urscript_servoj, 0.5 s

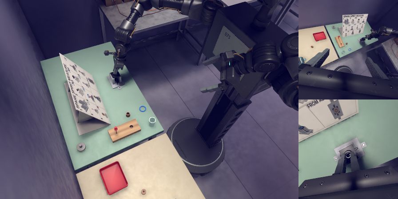R joints 85 55 -119 91 -46 -16 -42, 550 -470 100, 29 -8 -95, -25 -97 1, 14. L joints 126 39 -65 142 -75 15 -4, 390 105 577, 46 -50 -73, -61 -78 16, 110. Torso joints 911. Base. Camera 846 451 1162, -31 -48 -82, -88 46 6
servoj([1.4917, 0.9666, -2.0796, 1.5807, -0.7985, -0.2850, -0.7376]) # right
rq_move(224) # right
servoj([2.2040, 0.6753, -1.1295, 2.4729, -1.3017, 0.2658, -0.0763]) # left
rq_move(0) # left
set_torso([0.911])
set_base([0.000, 0.000, 0.0000])

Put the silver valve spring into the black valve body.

servoj([1.4892, 0.9646, -2.0791, 1.5806, -0.7968, -0.2871, -0.7363]) # right
rq_move(198) # right
set_base([0.000, 0.000, 0.0005])
